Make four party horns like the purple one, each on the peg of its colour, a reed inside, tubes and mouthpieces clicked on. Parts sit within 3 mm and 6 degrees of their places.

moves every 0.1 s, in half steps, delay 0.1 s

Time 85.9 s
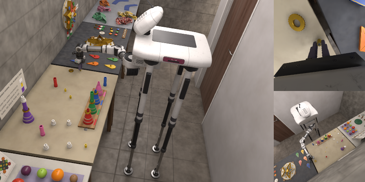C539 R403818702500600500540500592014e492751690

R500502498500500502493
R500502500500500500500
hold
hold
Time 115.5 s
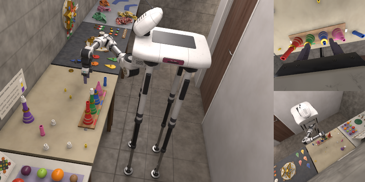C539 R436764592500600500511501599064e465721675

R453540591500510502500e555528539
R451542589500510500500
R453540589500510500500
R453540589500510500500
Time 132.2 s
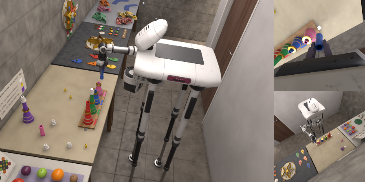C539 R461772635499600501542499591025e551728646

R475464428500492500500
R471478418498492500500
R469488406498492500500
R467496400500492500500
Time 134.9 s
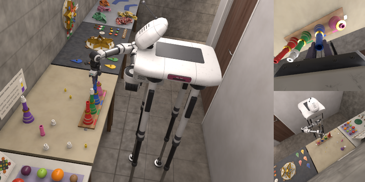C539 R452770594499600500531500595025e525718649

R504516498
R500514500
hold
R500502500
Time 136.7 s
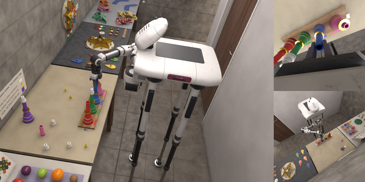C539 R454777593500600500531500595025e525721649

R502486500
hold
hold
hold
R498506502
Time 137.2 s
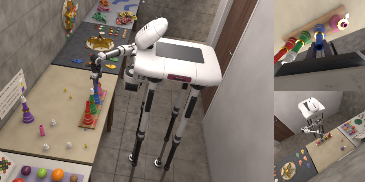C539 R454774593500600500531500595025e525720649

R496514502500500500519
R496514500
R498508500500500500525
hold
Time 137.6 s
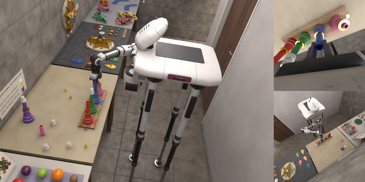C539 R453777594500600500531500595025e525721649

R500502500
hold
hold
hold
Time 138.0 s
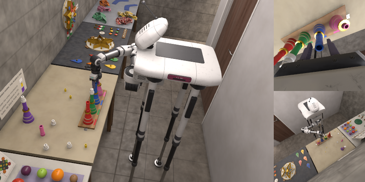C539 R453777594500600500531500595050e525721650

R500472500
R498446500
R488440496500498500500
R472452488
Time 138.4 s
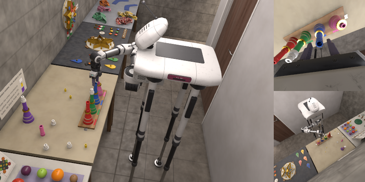C539 R453769594499600500531500595050e525719649

R444472475500496500500
R420490465500494500500
R407506457500492500500
R403516453500492500500e388490473
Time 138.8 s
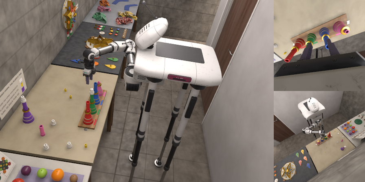C539 R440764588500600500527500596050e511714647

R407524445500492502500
R413526435500492502500
R423528423500490502500
R433528413500492502500
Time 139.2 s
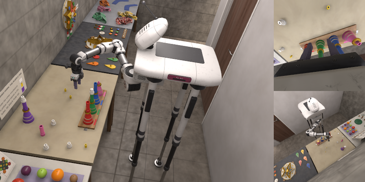C539 R420769575500600500521500598050e487713640

R439528407500492502500
R443528403500492502500
R443528403500492500500
R443528405500492500500
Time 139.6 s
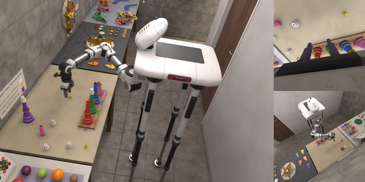C539 R409774557499600500516500599050e466715628

R443528405500492502500
R443528405500492502500
R445528403498492502500
R443528405498492502500
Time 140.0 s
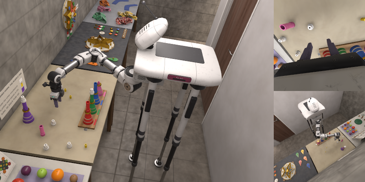C539 R395781534500600500509500600050e450719610

R443528405500492502500
R443528405500492502500
R445528409500492502500
R449526417500492502500
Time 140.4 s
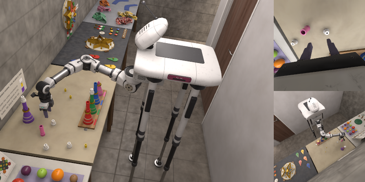C539 R385786516500600500504500600050e438724590

R463526436498494500500
R475528458498496500500
R486530480
R494526494
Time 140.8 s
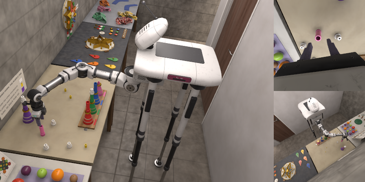C539 R377791502501600500500500600050e433729573

R498516500500500502500
hold
hold
hold
R502522500
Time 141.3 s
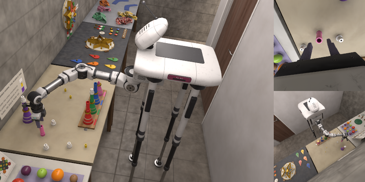C539 R376795502500600500499500600050e433731572

R502544500
R500550500
R498544500500500500460
R500532500500500500460
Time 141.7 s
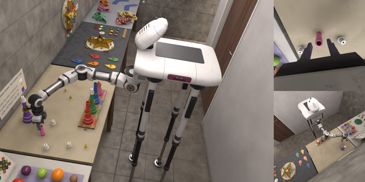C539 R376802502500600500499500600050e433734572

R500520500500500500460
R500510500500500500460
hold
R500500500500500500490
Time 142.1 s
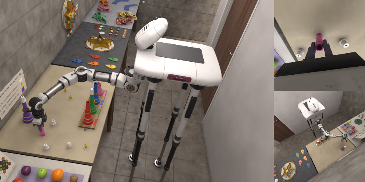C539 R376807502500600500499500600025e433737572

R500500500500500500490
R500500500500500500490
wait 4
R500480502
R504460508
R518450528
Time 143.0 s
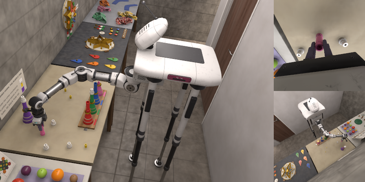C539 R376804502500600500499500600025e433736572

R533452552
R545456573500502500500
R551460585
R555466591
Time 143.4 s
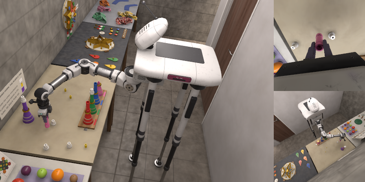C539 R384795514499600500500500600025e436729585

R557470591500502498500
R559474593
R559474593500502498500
R557476593
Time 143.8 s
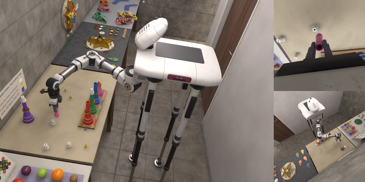C539 R395788533499600500501500600025e446724606

R557476593
R557476593500502498500
R557478595
R557476595
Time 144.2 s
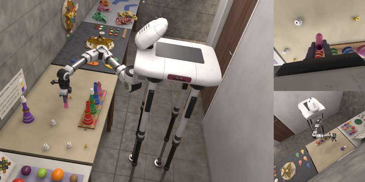C539 R406784551499600500502500600025e461720624

R559476593502502498500
R557476593
R557478593500502500500
R557478593
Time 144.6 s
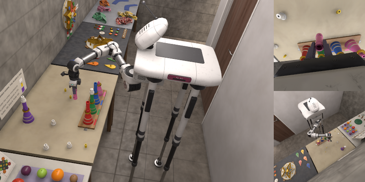C539 R420778573499600500503500600025e480717638

R557476593500502500500
R557476593
R557478593500502498500
R557478593
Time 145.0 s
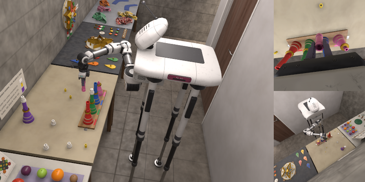C539 R431774591498600500504500600025e503717646

R557478591502502498500
R553478587
R549478583
R543486567500502500500e570502495
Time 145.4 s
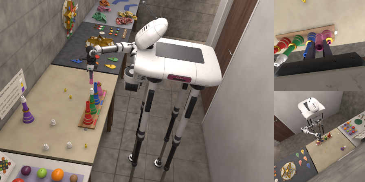C539 R444768613499600501506500600025e525718649

R535494546e556502495
R528502522e532502494
R520508506
R512508500
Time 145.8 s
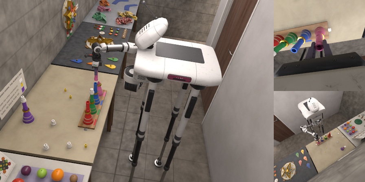C539 R452767621499600501506499600025e538719648

hold
hold
hold
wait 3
R512506498
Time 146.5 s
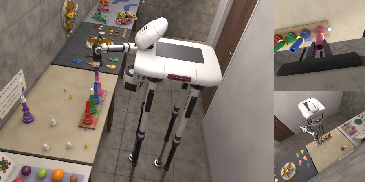C539 R453768621499600501506499600025e539720648

R524512498
R522514498
R512514500
R504516500
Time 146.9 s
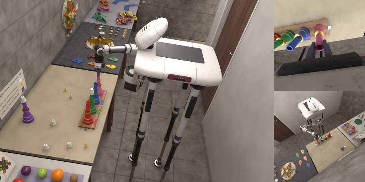C539 R456770621499600501507499600025e543721647

R500514500
R500508500
hold
hold
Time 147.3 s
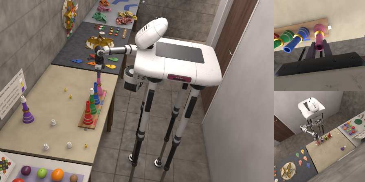C539 R457773621499600501506499600025e543722647

R500508500
R500518500
R500522500
R500520500
R500520500
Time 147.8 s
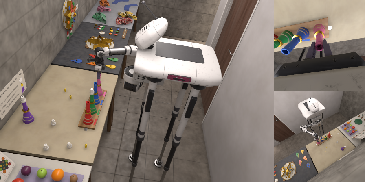C539 R457776621499600501507499600025e543724648

R500522500
hold
hold
R500510500
R500498500
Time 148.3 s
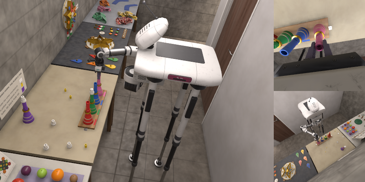C539 R457777621499600501507499600025e543724648

R500490500
R500482500
R500486500
R500494500
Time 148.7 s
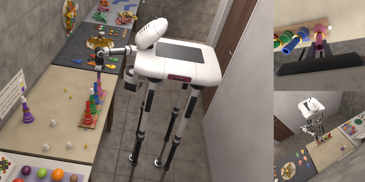C539 R457775621499600501506499600025e543724647

hold
hold
R500506502
R500514502500500500514
R502514502
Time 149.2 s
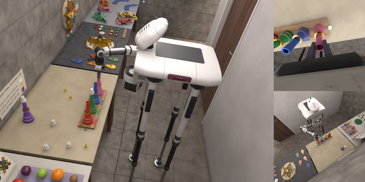C539 R457775621499600501506499600025e543723647

R502508502500500500520
hold
R500502500
hold
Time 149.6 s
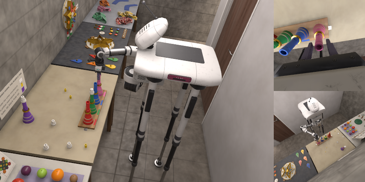C539 R457777621499600501506499600045e544724648

hold
hold
R500476500
R498454500
R492450500
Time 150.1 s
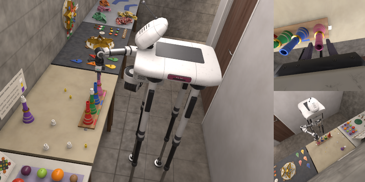C539 R457775621499600501506499600045e544724647

R482462500500500500495
R454490499500502500500
R430516501500504498500
R414536501500506498500
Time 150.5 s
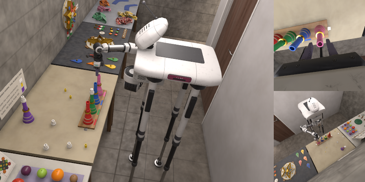C539 R452767621499600501507499600040e539720648

R410548501
R410554501500504502500
R412556501500504502500
R412556501500506502500
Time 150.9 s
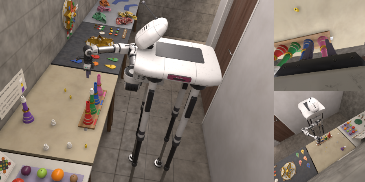C539 R436775621500600500510500600040e519723650

R412556501
R412558501502504502500
R412558501502506502500
R410556501500506502500
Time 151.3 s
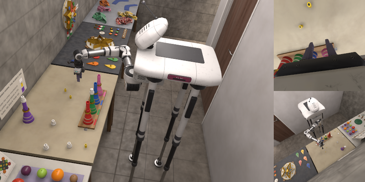C539 R415789622500600500514500599040e501729648

R412556501500504502500
R416556501500504502500
R422552501502504500500
R438544501
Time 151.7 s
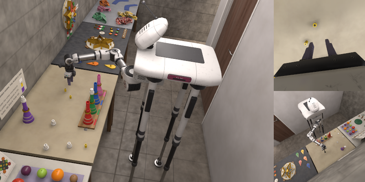C539 R398799622500600500517500599040e484735642

R456538499500502502500
R478532502
R492524502
R498512500
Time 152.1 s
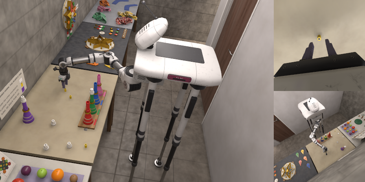C539 R386809622500600500519500598040e475740637

hold
hold
hold
R500516500
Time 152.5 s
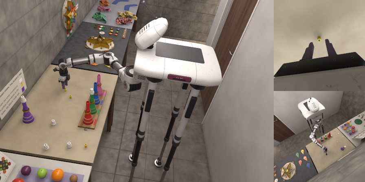C539 R386811622500600500519500598040e475741637

R500530500
R500534500
R500526500500500500468
R500518500
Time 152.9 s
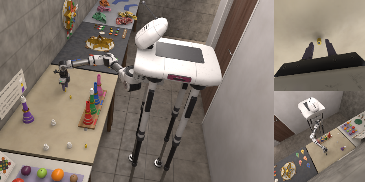C539 R386816622500600500519500598040e475743637

R500512500
hold
hold
R500500500500500500474
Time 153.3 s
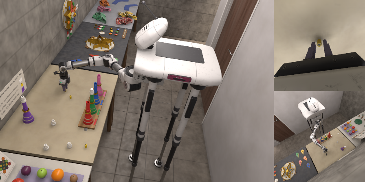C539 R386818622500600500519500598018e474745637

hold
hold
hold
R502480500
R508456500
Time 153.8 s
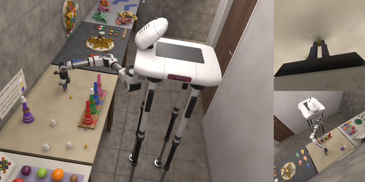C539 R386818622500600500519500598014e474745637

R530442502
R554438501
R574436501
R582432499
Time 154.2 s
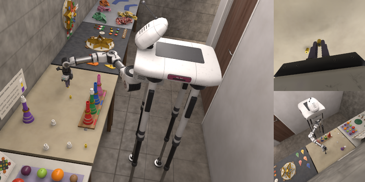C539 R392807622499600501519500598014e481739641

R584430501500498498500
R586432501
R586432499
R586432499498498498500
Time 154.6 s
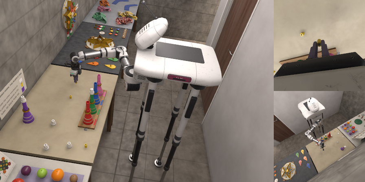C539 R410793622499600501518499598013e497730647

R584432499
R584432501500498500500
R586430501500498500500
R586432501
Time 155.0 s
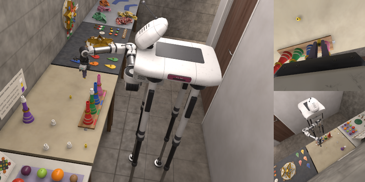C539 R430776622499600501517499599013e515722649

R580434499
R574440501500498498500
R562454501
R548472499
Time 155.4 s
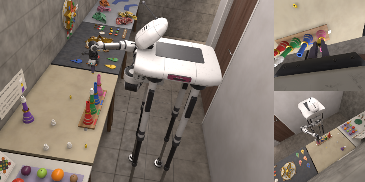C539 R447763622499600501516499599013e532716648

R534490498
R524504498
R512506498
hold
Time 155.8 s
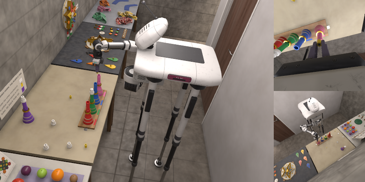C539 R454761622499600501516499599014e540715646

hold
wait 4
R510508498
R518514498
R516516498
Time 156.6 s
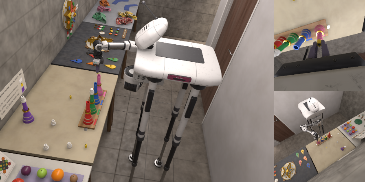C539 R454762621499600501516499599014e541716646

R508516500
R504514500
R502512500
R500508500
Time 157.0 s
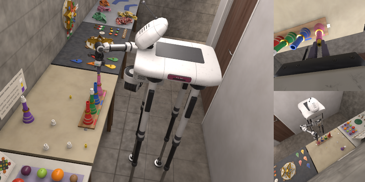C539 R457766621499600501516499599014e543718646

hold
hold
hold
R500506500
R500512500500500500520
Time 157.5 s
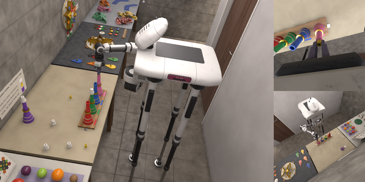C539 R457767621499600501516499599014e543718646

R500514500
R500510500500500500526
hold
hold
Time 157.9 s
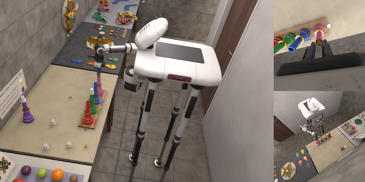C539 R457769621499600501516499599034e543719647

hold
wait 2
R500480500
R496464498
R480468492
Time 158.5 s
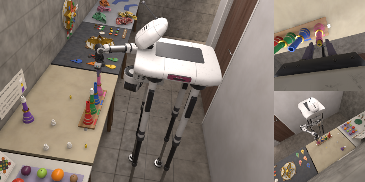C539 R457768621500600501516499599040e543719647

R460484485
R442506481
R432528477500502500500
R426548473
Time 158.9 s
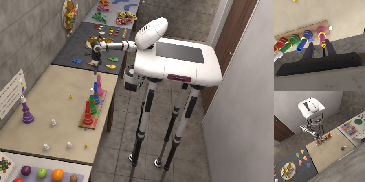C539 R449764618500600501516499599040e534716648

R424560473
R424566473
R426570473
R428572473500502502500
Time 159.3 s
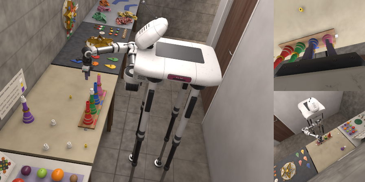C539 R433776613500600501517499599040e516720649

R428572475
R428570475
R428570475
R430570475500502500500
